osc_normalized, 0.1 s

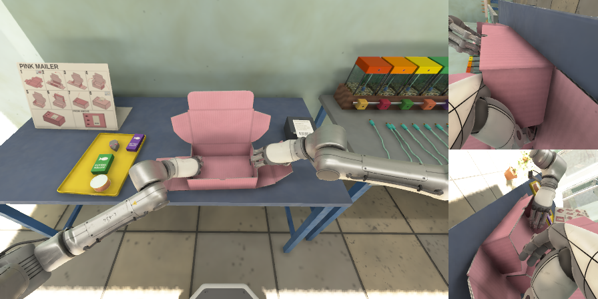R 551 -161 86, 44 5 -90, -3 100 4, 62, tips 12 12 134, 25 90 135, 6 90 135, -11 91 131. L 597 127 24, 77 2 -63, -2 100 0, 0, tips 17 -42 134, 24 -57 135, 7 -57 135, -11 -57 131. Base. Head 0 48. Camera 132 -1 630, 67 0 -74, 0 -100 0

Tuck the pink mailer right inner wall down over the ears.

[0.000, -0.003, 0.005, 0.000, 0.000, 0.000, -0.19, 0.000, 0.000, 0.000, 0.000, 0.000, 0.000, 0.000, 0.000, 0.000, 0.000, 0.000, 0.000, 0.000, 0.000, 0.000, 0.000, 0.000, 0.000, 1.00, 0.000, 0.000, 0.000, 0.000, 0.000, 0.000, 0.000, 0.000, 0.000, 0.000, 0.000, 0.000, 0.000, 0.000, 0.000, 0.000, 0.000]
